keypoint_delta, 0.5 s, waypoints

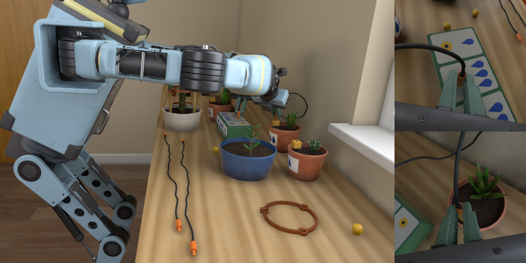R 289 275 1060, 42 70 58, 82 0 -58, 9. L 185 319 1235, -25 70 -67, -93 1 36, 11. Base. Camera 418, 1 32 95, 100 -3 0

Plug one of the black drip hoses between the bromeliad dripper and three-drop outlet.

R502528501502507490487508501 L500524498512507504492507511
